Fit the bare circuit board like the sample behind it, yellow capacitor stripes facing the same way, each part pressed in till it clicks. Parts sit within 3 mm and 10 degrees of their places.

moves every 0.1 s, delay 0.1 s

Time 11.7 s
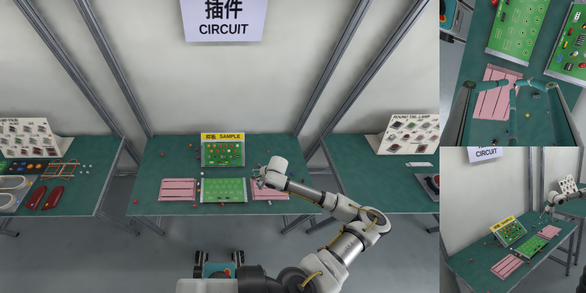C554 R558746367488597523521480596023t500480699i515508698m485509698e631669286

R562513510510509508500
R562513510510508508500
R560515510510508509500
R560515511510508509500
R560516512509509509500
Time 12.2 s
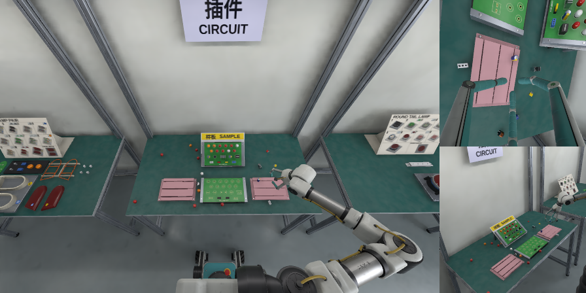C554 R584752373480590538536470589030t500478700i519511700m481510699e640666265

R560517512509508510500
R559518513509508510500
R558518513509508510500
R554519514508508509500
R546519514507507508500
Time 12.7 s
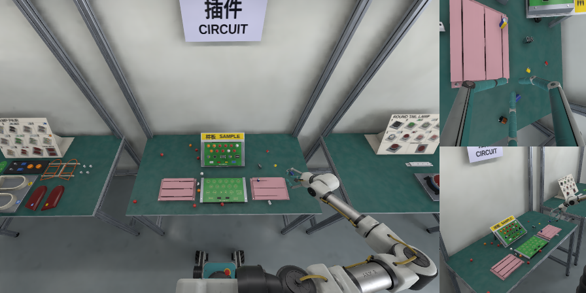C554 R610759380472580553551466579030t500478700i519511700m481510699e642664257

R535519515507505507500
R520518514505504505500e495511518
R508515512
R499508508501501501500
hold
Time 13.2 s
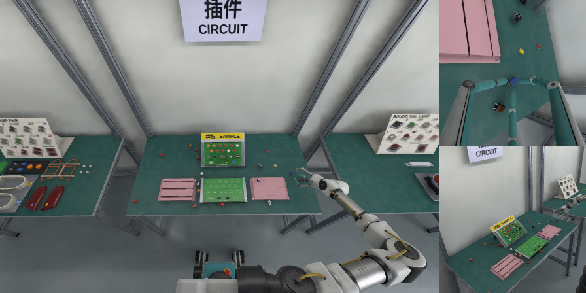C554 R625768387468572562561465572030t500478700i519511700m481510699e640668262

hold
hold
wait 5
R498497499
hold
hold
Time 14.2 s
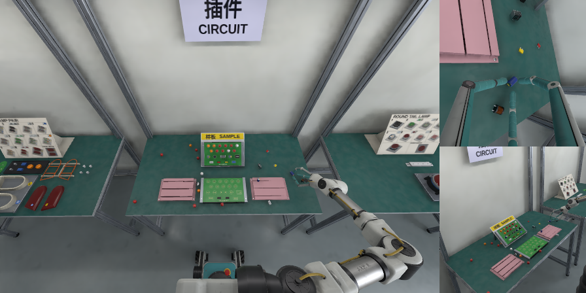C554 R624769388468572562561465572030t500478700i519511700m481510699e639669263

hold
R497504504500499500500
R496510510500498500500
R495514512
R494512511
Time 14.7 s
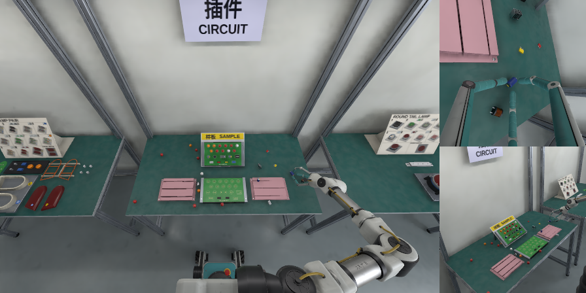C554 R624771390467572561560465572030t500478700i519511700m481510699e639670265

R494508507
R494505506
R496503503
R497501501
hold
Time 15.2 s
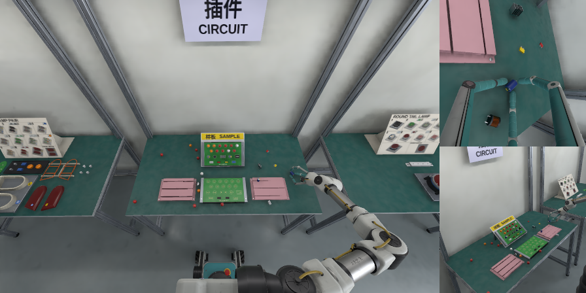C554 R623774393467572561559465573029t500479699i519511700m482511699e637674270

hold
R502494494
R505487488t500498501
R508481484
R507479484
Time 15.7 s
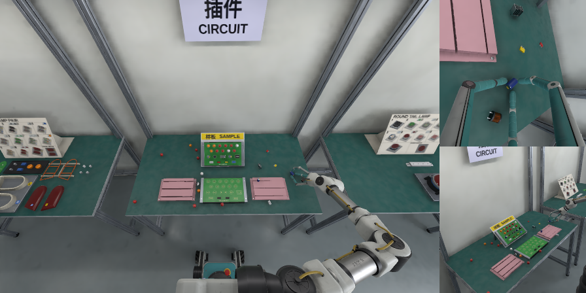C554 R624772391467572561559465573030t500478700i519511700m481510699e637673268

R503485489t500501499
R501492494
hold
hold
hold
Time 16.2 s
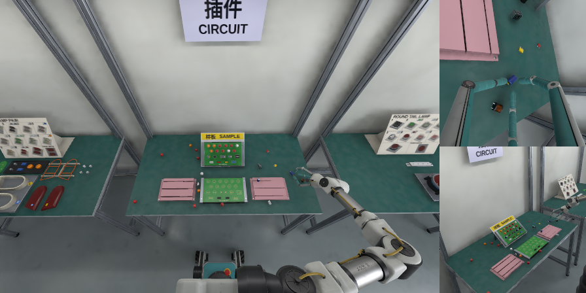C554 R626768388467572561559465573030t500479699i519511700m481510699e639669263

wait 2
R496506503505500503500
R493513506509501505500
R492516509509501504500
R493512509
R494507508
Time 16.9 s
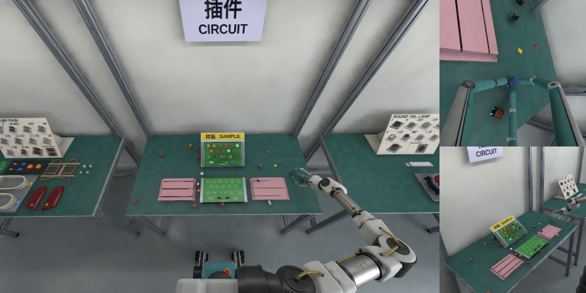C554 R624772390465566567561463570030t500479699i519511700m481510699e638673265

R494505506
R496502504
hold
Rt500499501
hold
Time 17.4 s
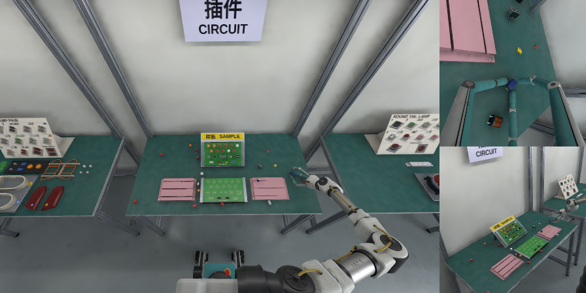C554 R623774393465564568562462569029t500480699i519511700m482511699e637676268

Rt500498501
Rm499501501
hold
Rt500501501i497499500m502499500
Rt500504501i496497500m504497500
Rt500504500i496497500
Rt500506500i496497500m504497500
Rt500506500i495498500m505497500
Rt500500499i495498500m500499500
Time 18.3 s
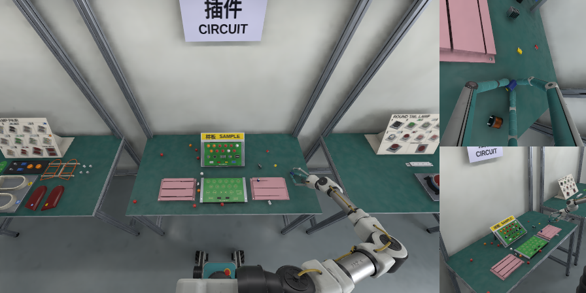C554 R623775393464565568562462569020t500484700i514508700m485509700e637676268

Rt500499500i495498500
Rt500502499i499500500m502498499
Rt500508499i495497498m508495498
Rt500511497i490494496m512492496
Rt500509497i490494495
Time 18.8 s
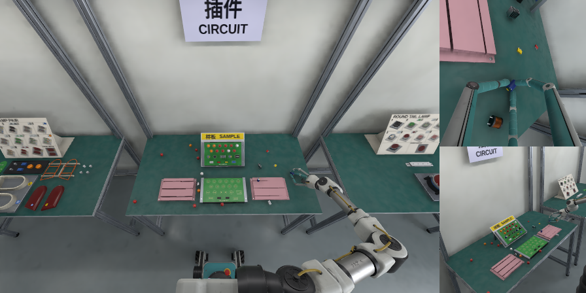C554 R623775393465565568562462569016t500486700i510506700m486509700e637676268

Ri489494495m511491495
hold
Ri491495497
Rt500510497i490495497m512490495
Rt500511496i489494496m514489494
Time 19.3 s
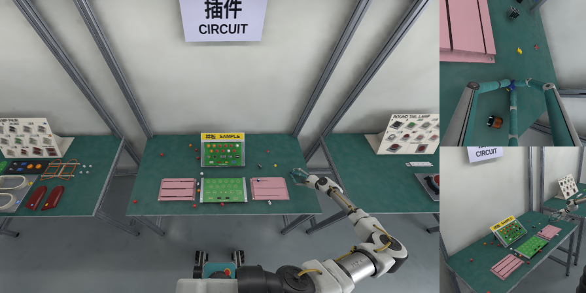C554 R623775393464564568562462569013t500487699i509505698m487509700e637676268

R498498499i488494495m515488494
R498491499t500511496
R497483499500500499500m514488494
R490478497498499495500
R482477495496498491500i490495497e505476498
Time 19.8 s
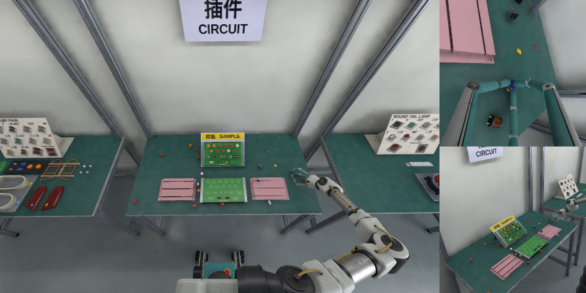C554 R623773393465565568562462569012t500488699i507505698m487509700e637675267

R474478493495497488500e504476499
R469480492496497488500
R465484490496497487500
R462487490495497487500i491496496m514487493
R458487490494496485500
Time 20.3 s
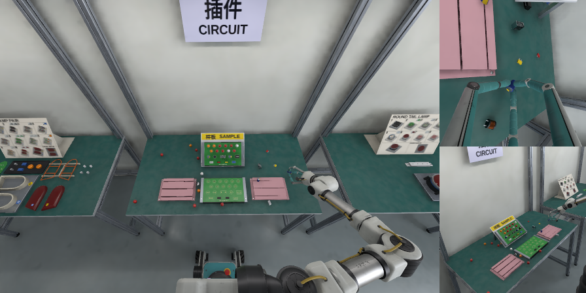C554 R613766390473574561552457574012t500488699i507505698m487509700e639667265

R452487488493494483500
R447487486492493481500
R445487486491493481500e492502526
R444488486490493481500
R444490486489493481500
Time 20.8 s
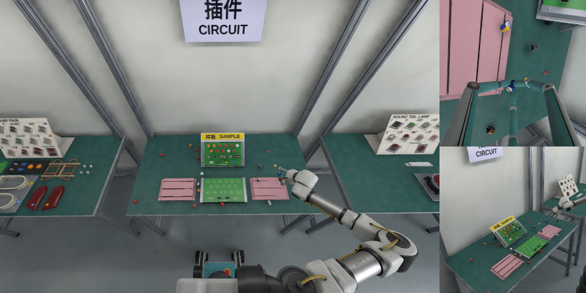C554 R594762384489585551534455583012t500487699i507505698m487509700e638668269

R444491485488492481500
R444492486487492481500t500512496i492496497m514486493
R444492486487492481500e466502558
R444494486487492482500e460500560
R444494485487492482500e454498560
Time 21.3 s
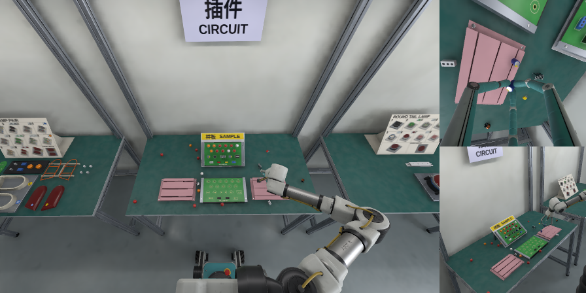C554 R571759377510593535512464593012t500487699i507505698m487509700e628669290

R444495485486492483500
R443496485485492483500e441496558
R443497485485492483500e435494555
R444498486484492484500i493497498e430494550
R444499486484492484500e427499543
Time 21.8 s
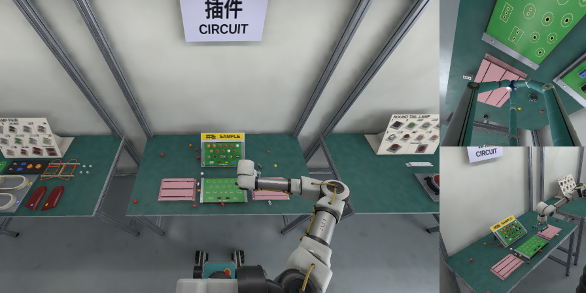C554 R548757369531593518492484598012t500487699i507505698m486509700e605668316

R444501485484493485500e424499537
R444503484483493485500e417489533
R447504486484493486500e415482527
R451506488485494488500e418485519
R462510490488495491500e432492511
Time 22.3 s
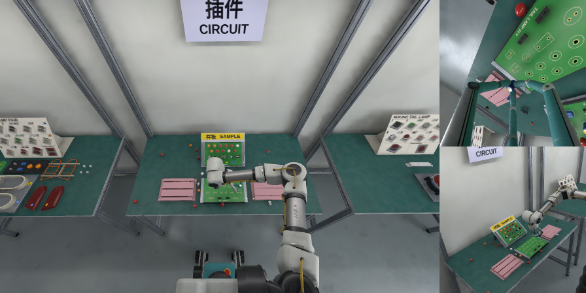C554 R526758362551586499480512597012t500487699i507505698m486509700e570664333

R474513493491497494500e453501504
R487510496495498496500e473504501
R495506497
hold
R499499499500500501500
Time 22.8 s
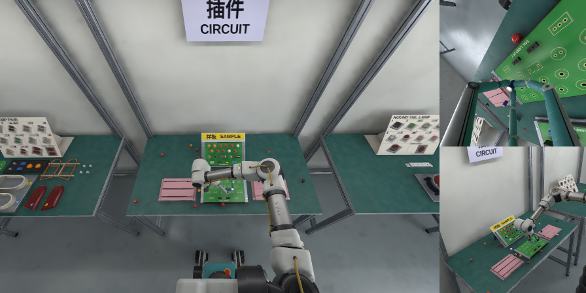C554 R517762359560579491478527594012t500487699i507505698m486509700e551663336

hold
hold
R499499499
Rt499512496i494496498m515486493
hold
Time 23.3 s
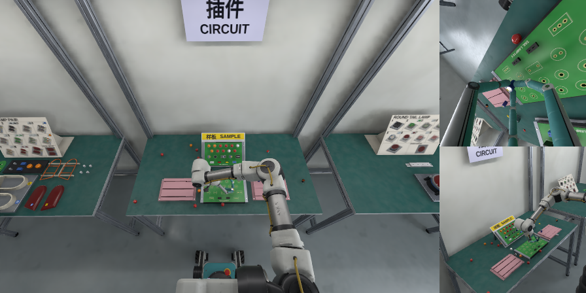C554 R517762359560580491477527594012t500487699i507505698m486509700e551663336

hold
hold
hold
R500500499
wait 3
R500504500500501502500
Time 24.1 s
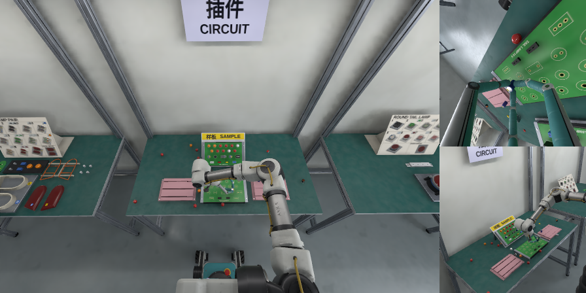C554 R517762359560580491477527594012t500487699i507505698m487509700e551663336

R500508500500502505500
R500511500500503505500
R500510500500502504500
hold
R499502499
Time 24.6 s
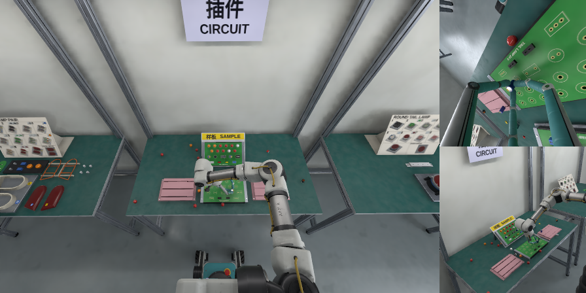C554 R517766359555583490479526594012t500487699i507505698m487509700e553665335

R499499499501500501500
hold
hold
R499499499
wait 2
R499500498
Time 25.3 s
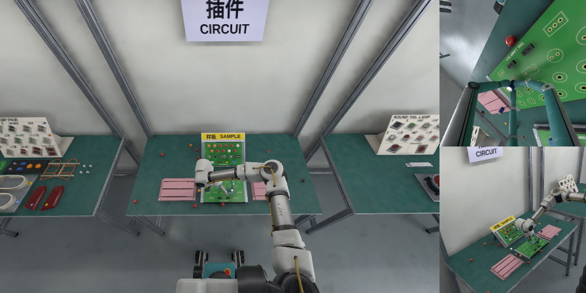C554 R516767359554584490478525594012t500487699i507505698m487509700e554666335

R498501498499501500500t499512496m516487493
R498502498
R498503499
R499503499
R499504499
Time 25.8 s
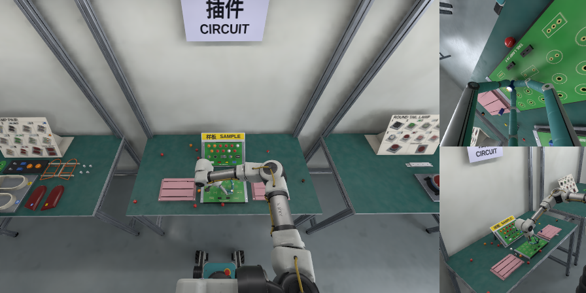C554 R516768359554584489479526594011t500487699i507505698m487509699e554666335

R500505499
R500505498t499512496i495497499m515486493
R500505498
R500506498
hold
